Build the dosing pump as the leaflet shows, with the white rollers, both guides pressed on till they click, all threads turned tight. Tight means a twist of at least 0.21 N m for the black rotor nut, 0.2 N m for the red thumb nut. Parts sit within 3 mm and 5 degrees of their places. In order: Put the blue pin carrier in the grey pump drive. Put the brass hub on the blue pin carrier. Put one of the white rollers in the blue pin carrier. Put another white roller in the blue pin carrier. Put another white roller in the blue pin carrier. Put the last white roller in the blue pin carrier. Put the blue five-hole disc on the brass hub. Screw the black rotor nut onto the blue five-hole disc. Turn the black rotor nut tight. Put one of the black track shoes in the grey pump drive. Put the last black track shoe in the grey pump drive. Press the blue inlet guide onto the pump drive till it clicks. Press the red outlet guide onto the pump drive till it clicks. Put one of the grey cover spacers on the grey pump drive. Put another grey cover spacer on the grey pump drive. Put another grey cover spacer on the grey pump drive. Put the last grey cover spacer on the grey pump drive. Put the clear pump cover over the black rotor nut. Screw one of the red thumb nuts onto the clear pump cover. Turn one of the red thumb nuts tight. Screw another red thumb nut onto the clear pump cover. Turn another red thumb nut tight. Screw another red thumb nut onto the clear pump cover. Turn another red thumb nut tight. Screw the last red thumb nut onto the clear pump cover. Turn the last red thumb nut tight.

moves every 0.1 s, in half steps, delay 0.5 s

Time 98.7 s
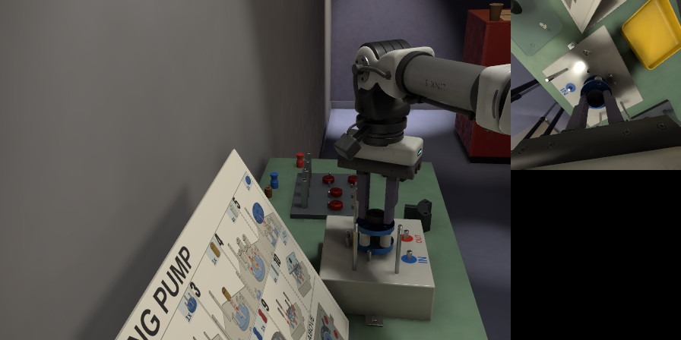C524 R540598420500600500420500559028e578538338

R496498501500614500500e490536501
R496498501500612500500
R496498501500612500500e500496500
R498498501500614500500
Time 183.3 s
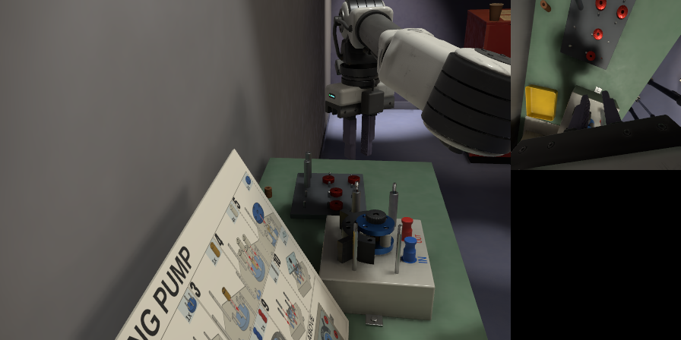C524 R540588462500600499590500543023e553538370

R462534581
R466530572
R472524555
R480518541
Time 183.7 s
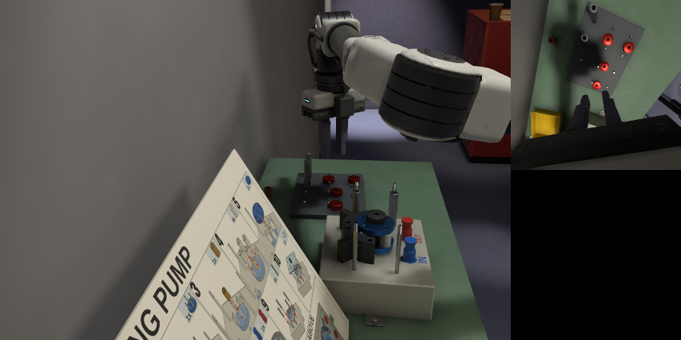C524 R531595481500600499590500543023e546541389

R488512524
hold
hold
R500502500
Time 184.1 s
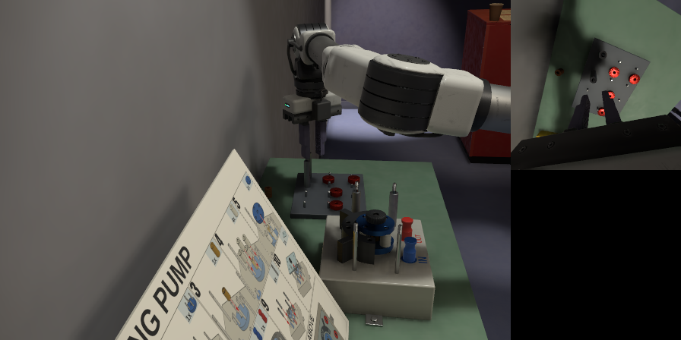C524 R524601497500600500590500543023e543546407

R501512502500502500500
R502522501
R502528501
R500530500
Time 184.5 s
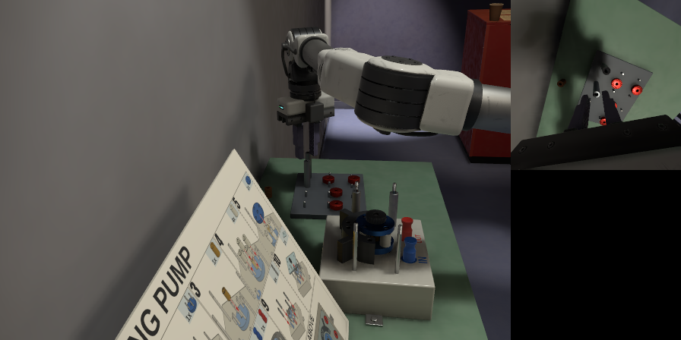C524 R522603501500600500590500543023e543547413

R500526500
R500520500
R500510500
hold
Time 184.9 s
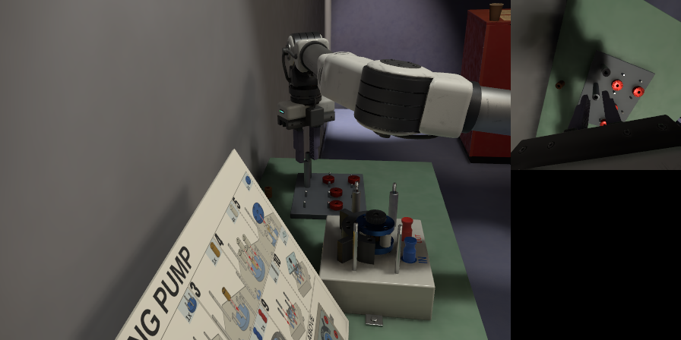C524 R522606502500600500591500542023e543549413

hold
R500500500500500500476
hold
hold
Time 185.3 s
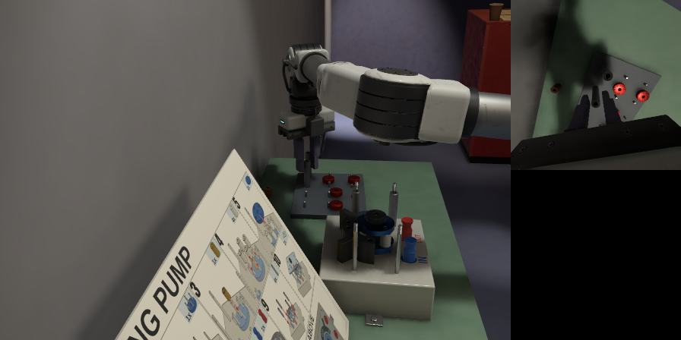C524 R522612502500600500591500542023e543551413

hold
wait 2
R500496500
R500478500e501494502
R501456496e501486498
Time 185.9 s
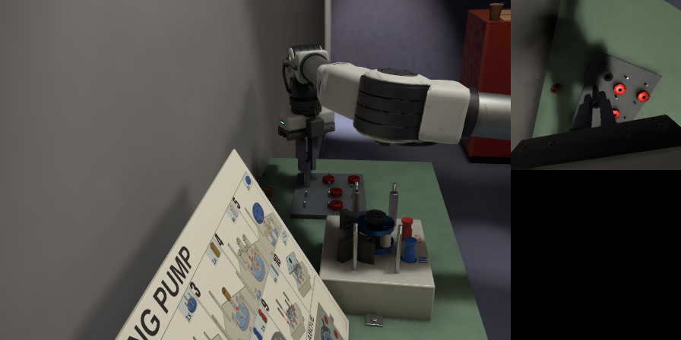C524 R522612502500600500591500542013e543551413

R501440475
R503434451498498499500
R505440426
R506446409500500500500
R508452400
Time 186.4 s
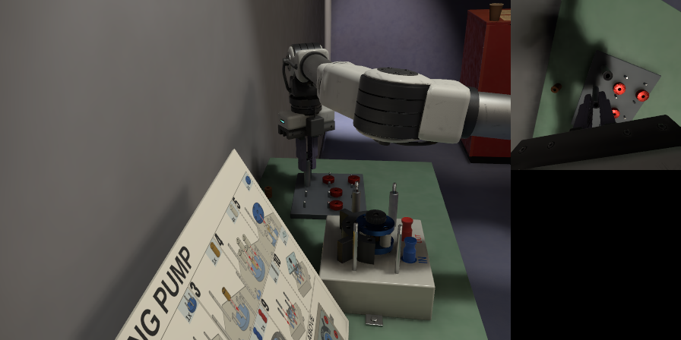C524 R522610502500600500591500542012e543551413

R510452400
R510452402
R508450400
R508450400
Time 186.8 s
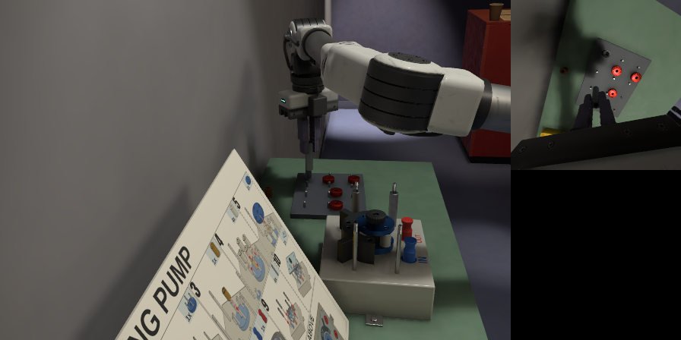C524 R523597492500600500590500543012e544544404

R508452400
R508456398
R509464396
R510478394e548508418
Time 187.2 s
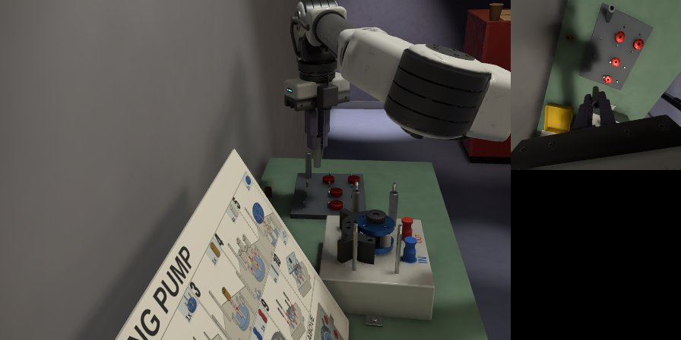C524 R524587471500600500590500543012e548539384

R510490392e555510419
R509500390e571490418
R510506392e576490423
R510514402
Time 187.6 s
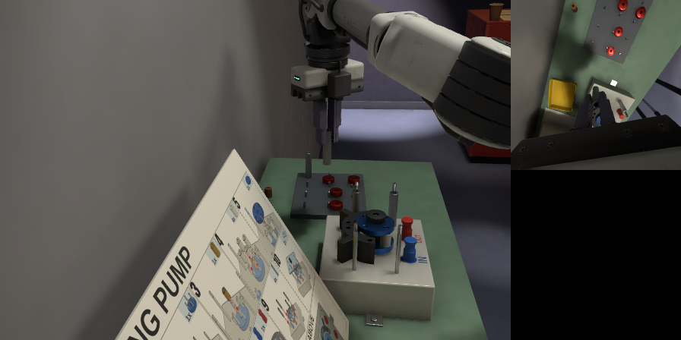C524 R526577450500600500590500543012e556535366

R508520417
R506522438
R503518458
R502510477
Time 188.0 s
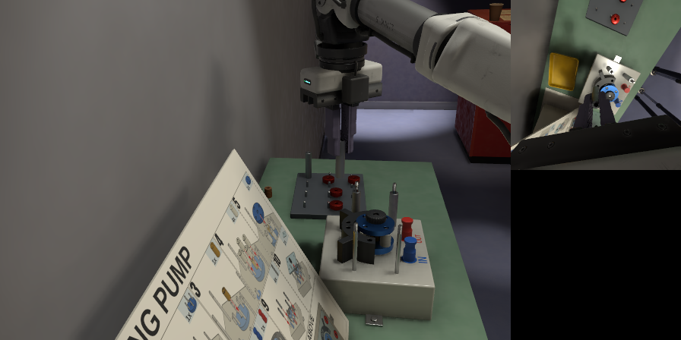C524 R528574427500600500590500543012e569535348

hold
hold
hold
R498502501
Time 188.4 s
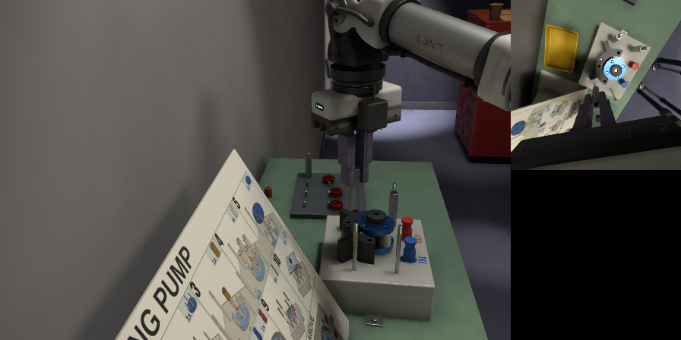C524 R530577409500600500591500543012e581538336

R498504501
R498506499
R498508499
R498510501502500501500
R500512500
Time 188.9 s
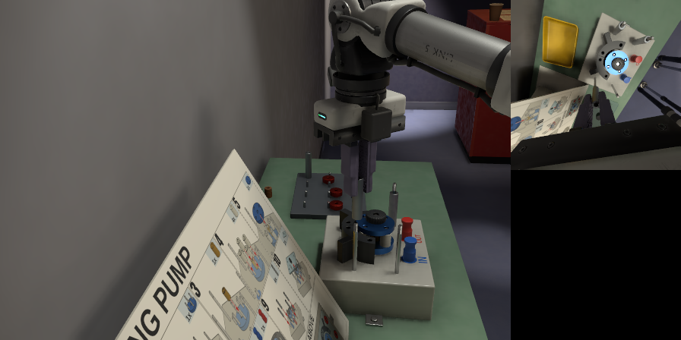C524 R530579406501600499591500542012e583539334

R500510500500500500500
hold
hold
hold
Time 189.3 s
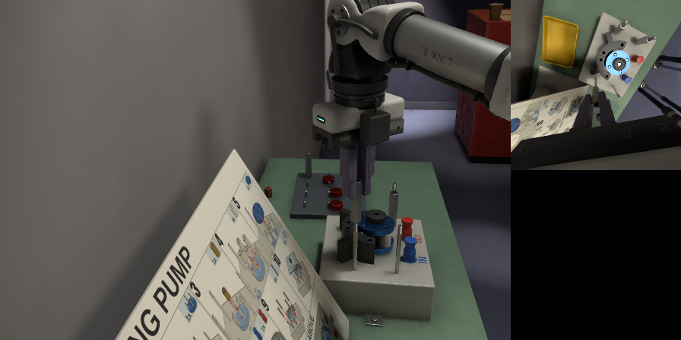C524 R530580405501600500590500543012e582540334

R500502500
R500494500
R500492500
hold
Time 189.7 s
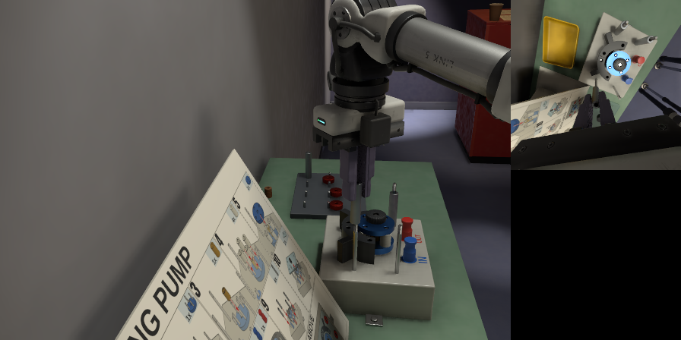C524 R530580406500600500591500543012e583541334

hold
hold
hold
R500502500
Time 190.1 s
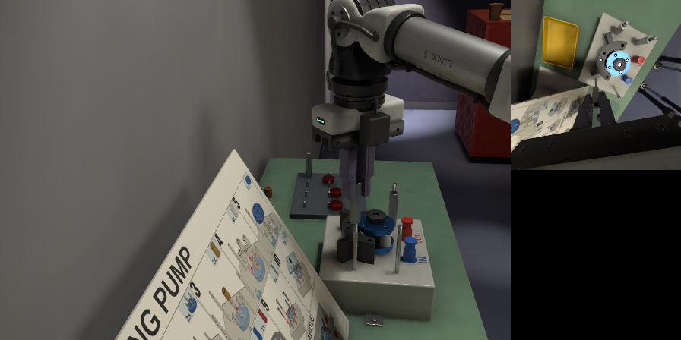C524 R530580406500600500591500543012e583540334

R500506500
R500508500
R499508498
R500508500
R500500500
hold
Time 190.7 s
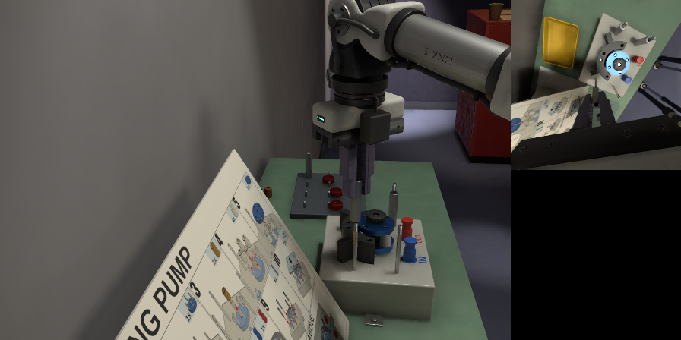C524 R530579406500600500591500542012e583540334

hold
hold
hold
hold
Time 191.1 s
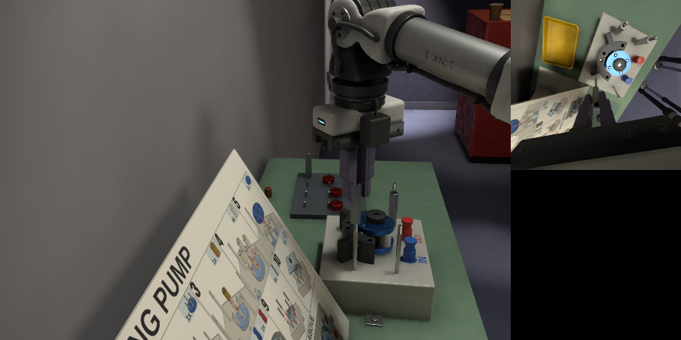C524 R530580406500600500591500543012e583541334

hold
R500504500
R500506500
R500508500
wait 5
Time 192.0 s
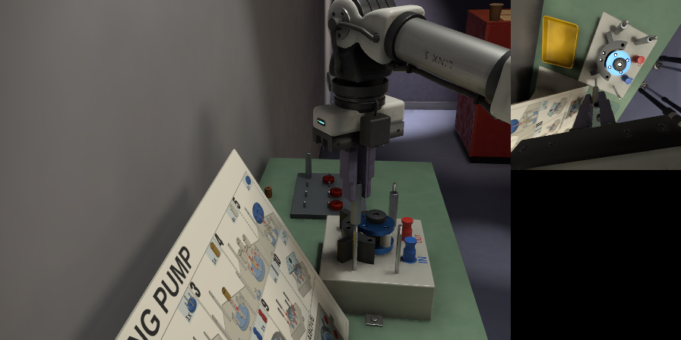C524 R530581405500600500591500543012e583540334

R498506501
R497506503
R499506504
R502502501
R502504501
R502504501499500498500
R500504500
R500504500
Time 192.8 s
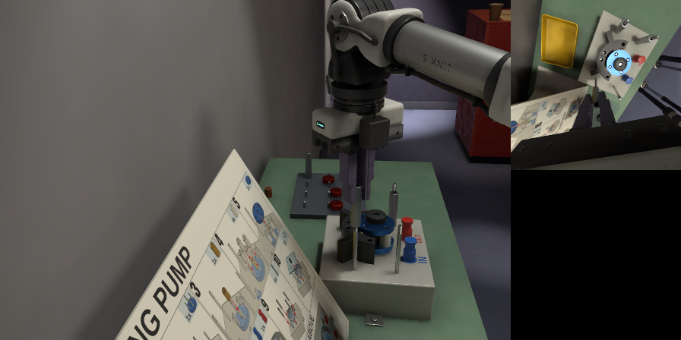C524 R530581405501600499590500543012e582541334

R502506499500500500500
R502506499498500501500
R500506500
R500506500
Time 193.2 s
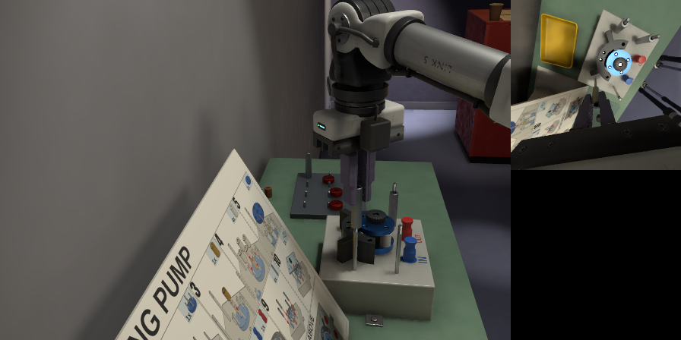C524 R530582405501600499590500543012e583541334

R500506500500500500500
R500506500501500502500
R500508500
hold
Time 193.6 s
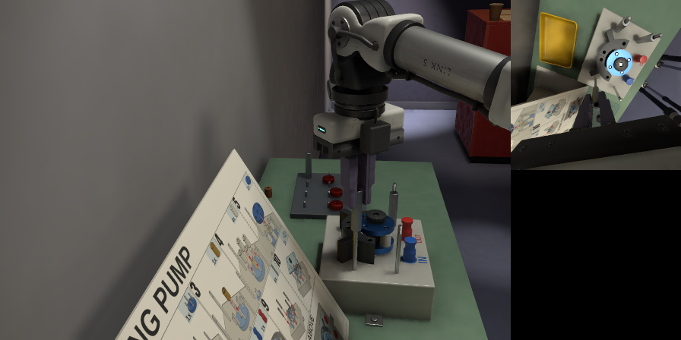C524 R530583405500600498590500543012e582541334

R499504498
R499506498
R500506500
R500506500
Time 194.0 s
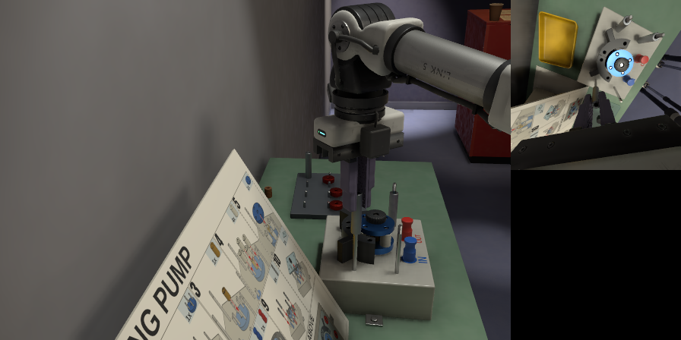C524 R530585405500600498591501543012e582542334

R500506500
R500506500
R500506500
R500506500
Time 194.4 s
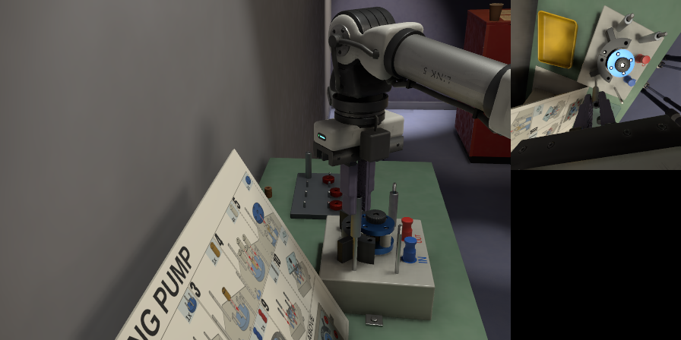C524 R530586405500600498590501543012e583542333

R500506500
R500506500
R500506500
R500506500
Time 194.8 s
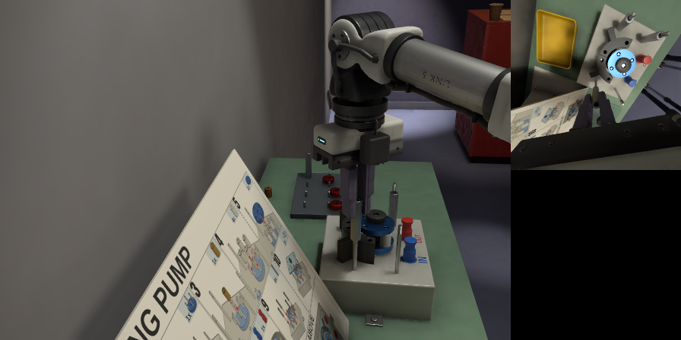C524 R530587405500600498590501543012e583543333

R500506500
R500506500
R500506500
R500506500
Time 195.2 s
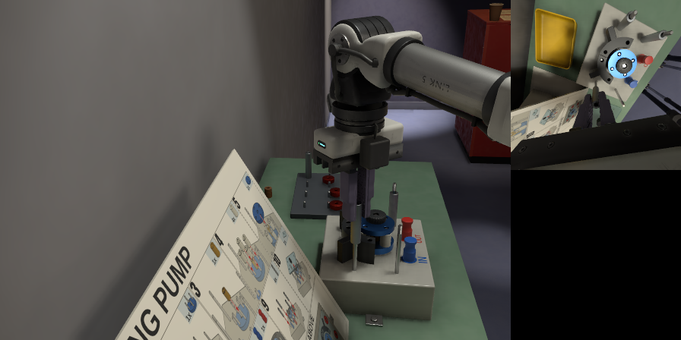C524 R530588405500600498590501543012e583543333

R500506500
R500506500
R500506500
R500506500
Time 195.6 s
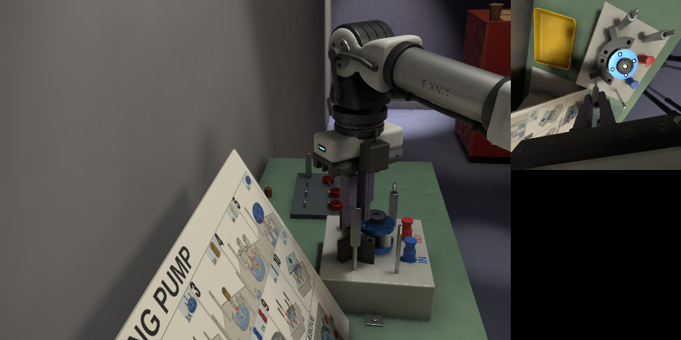C524 R530590405500600498590501543012e583544333

R500506500
R500506500
R500506500
R500506500
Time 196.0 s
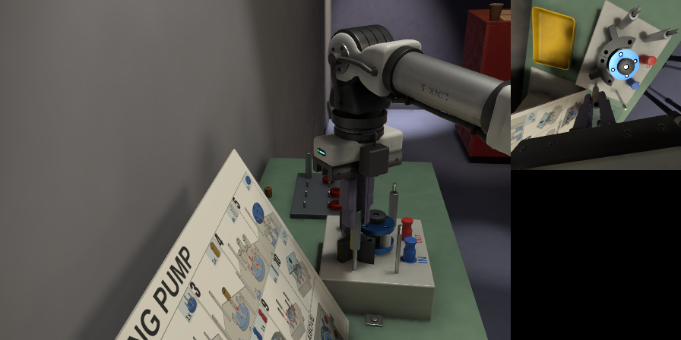C524 R530591405500600498590501543012e582545333

R500506500
R500506500
R500506500
R500506500
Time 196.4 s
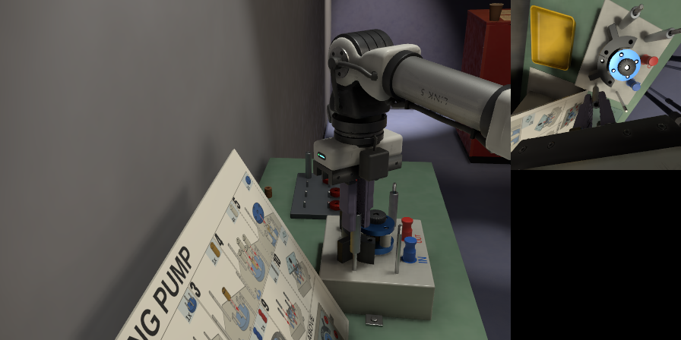C524 R530592405500600498590501543012e582545333

R500508500
R500508500
R500506500
R500504500
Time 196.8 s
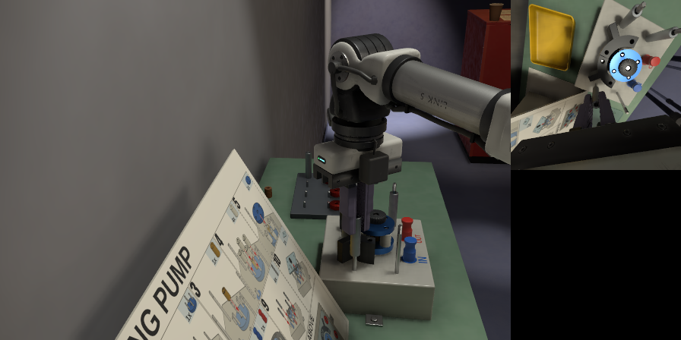C524 R530594405500600498590501543012e582546333

R500506500
R500506500
R500506500
R500506500
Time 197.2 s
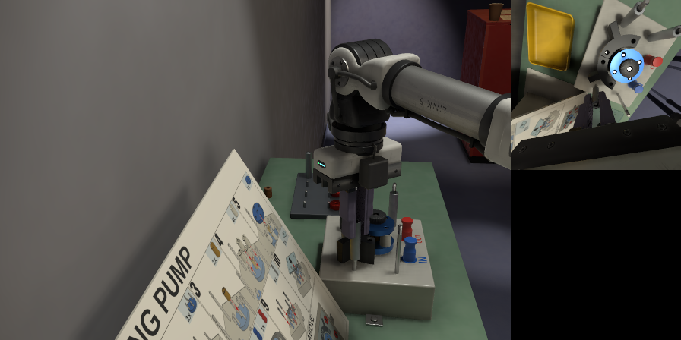C524 R530595405500600498590501543012e582547332

R500506500
R500506500
R500506500
R500508500
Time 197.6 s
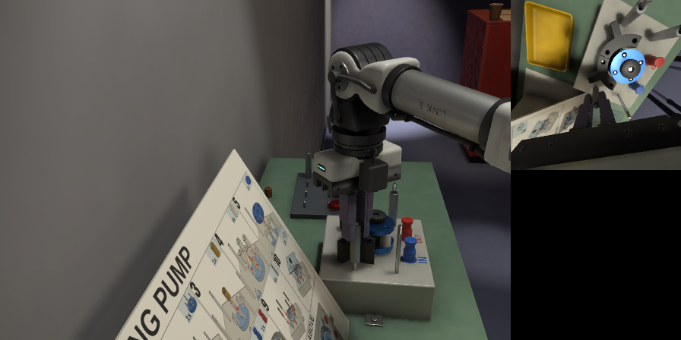C524 R530596405500600498590501543012e582547332

R500506500
R500506500
R500506500
R500506500
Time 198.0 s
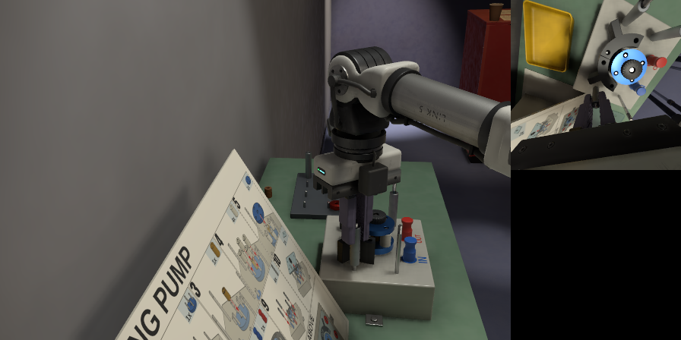C524 R530598405500600498590501543012e582548332

R500504500
R500504500
R500504500502500499500
R500504500
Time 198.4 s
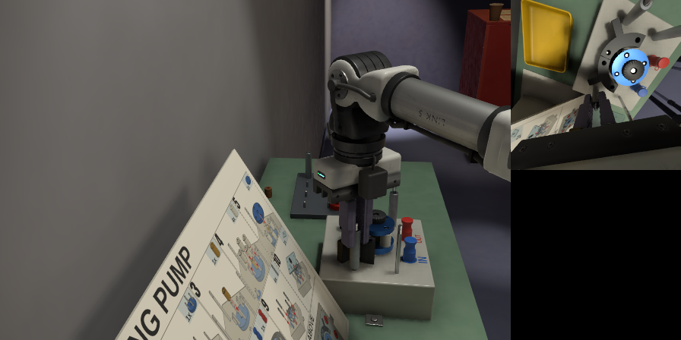C524 R530599405500600498590501543012e582549332

hold
hold
hold
hold
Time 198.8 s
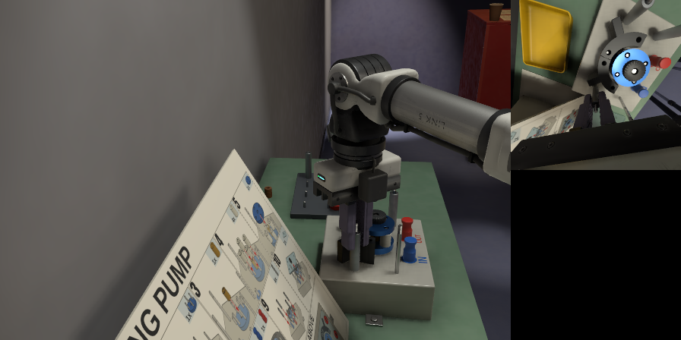C524 R530600405500600499590501543012e582549332

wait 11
R501500502502500501500
hold
R500500500
hold
hold
hold
hold
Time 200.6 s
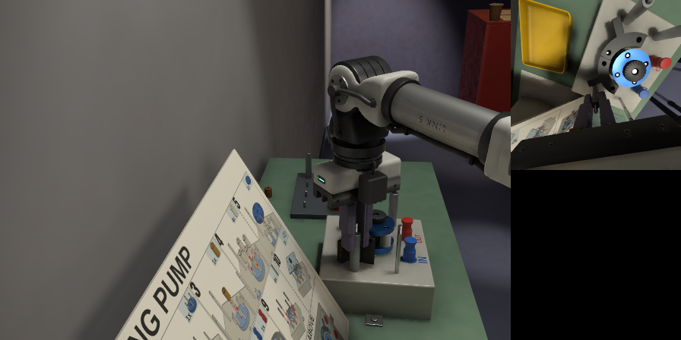C524 R530600405500600500590500543012e583550332

hold
R500502500500500500510
R500502500500500500508
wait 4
R500488500
R500468500
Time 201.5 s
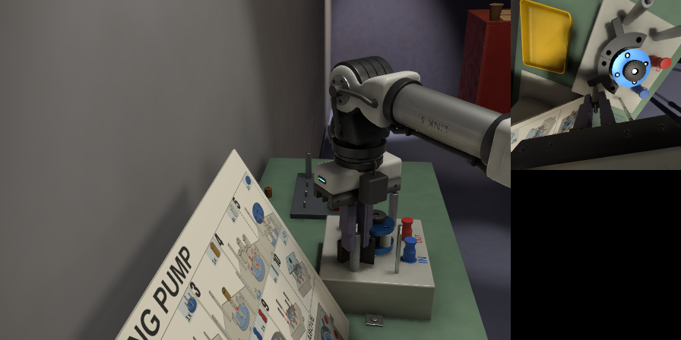C524 R530600405500600500590500543012e583550331

R501450502500500500503
R501440504
R498442523
R496454553
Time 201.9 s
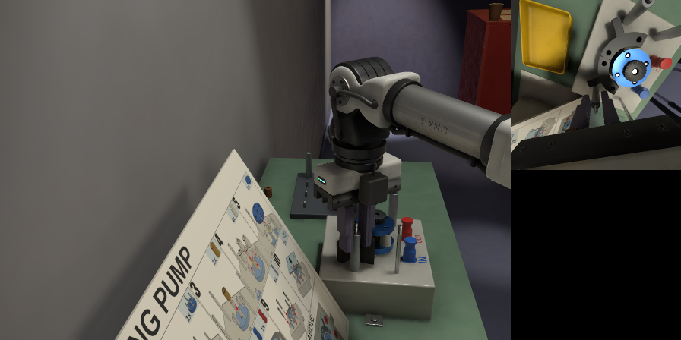C524 R530601405500600500590500543020e583550331

R495470580
R493484597
R493494603
R493500603
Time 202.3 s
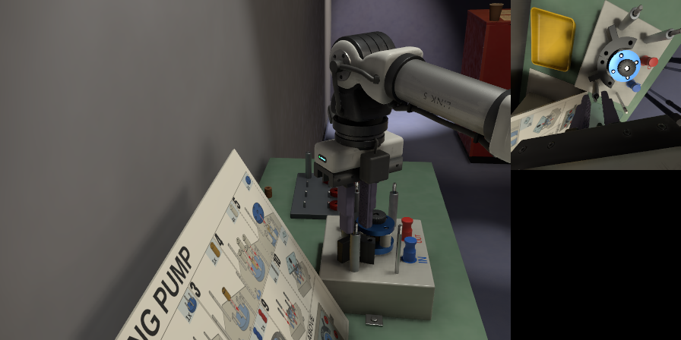C524 R530591405500600500590500543020e583545332

R495502603500500500500
R495504603
R493510603
R492520602
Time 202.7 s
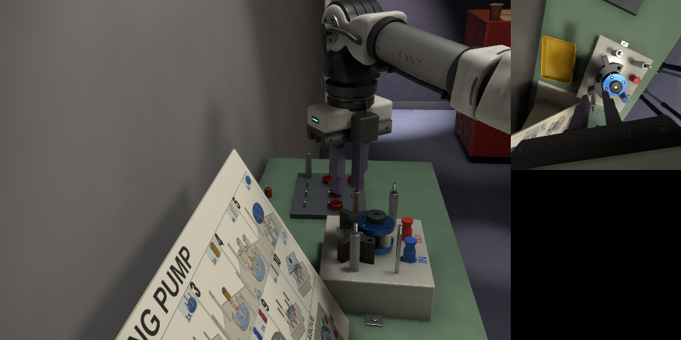C524 R529584421500600500590500543023e573539342

R494526601
R496528599
R494530599
R494530599500502500500
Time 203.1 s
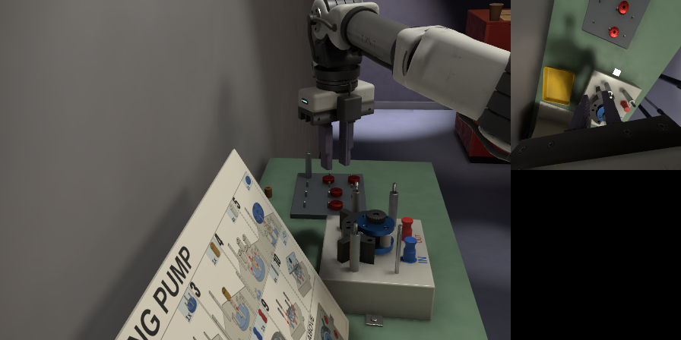C524 R528584443500600500590500543023e560536359

R494530601
R494530599
R494530599
R494530599
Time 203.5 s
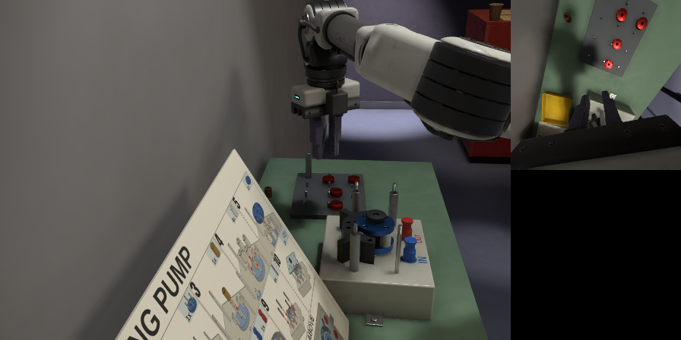C524 R526589465500600500590500543023e551536378

R494530593
R495528582
R496522568
R497518549
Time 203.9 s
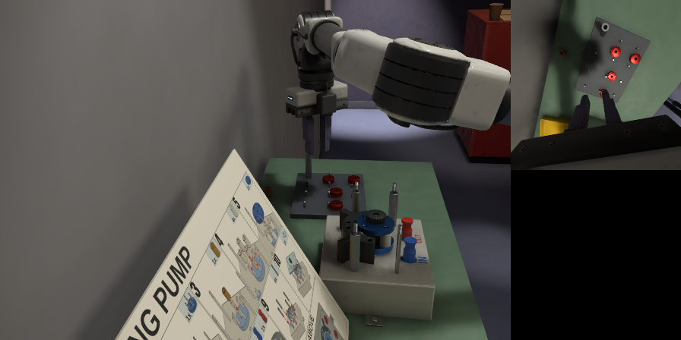C524 R525595486500600499591500542023e545540398

R498510530
hold
R499500502500500500500
hold
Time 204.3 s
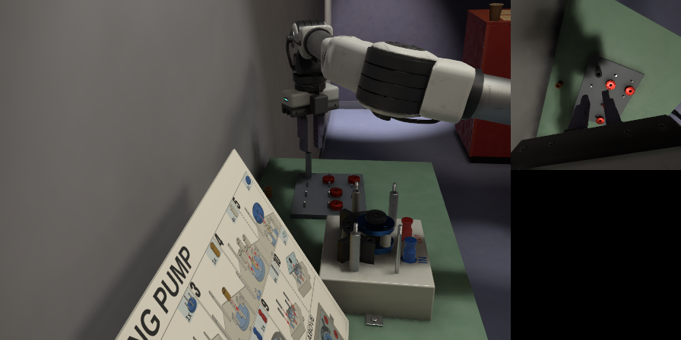C524 R524601506500600500591500542023e544544418

hold
R499512498
R499524498500498500500
R502532499
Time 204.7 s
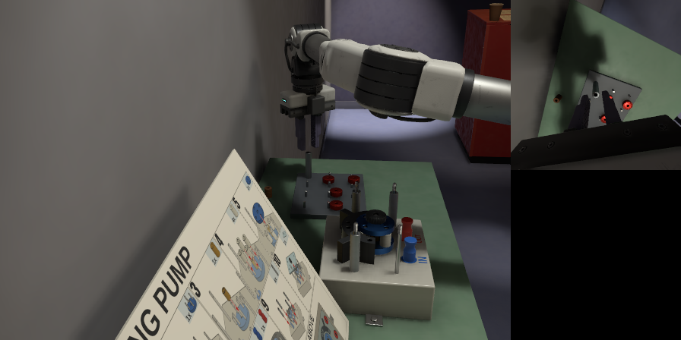C524 R524603514500600500591500542023e545546425

R502530501
R500524500
R500518500
R500510500
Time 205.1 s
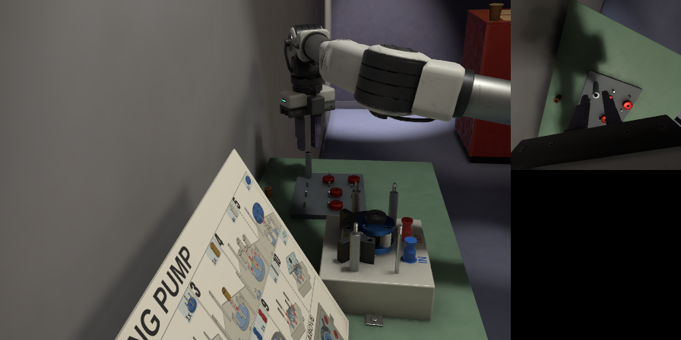C524 R523604514500600500591500542023e545546426

R500504500
hold
hold
R500500500501500498476
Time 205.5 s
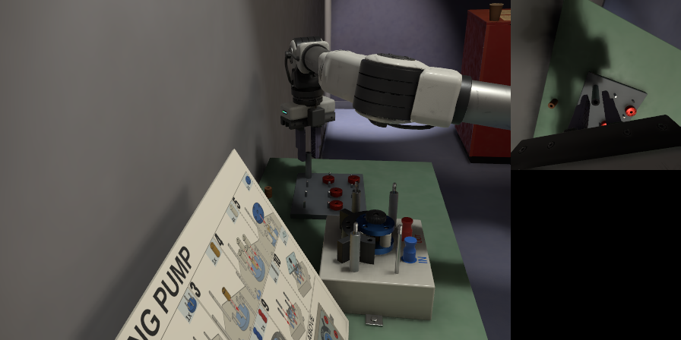C524 R524610514500600500590500543023e545549425

hold
R500500500500500500500
hold
hold
hold
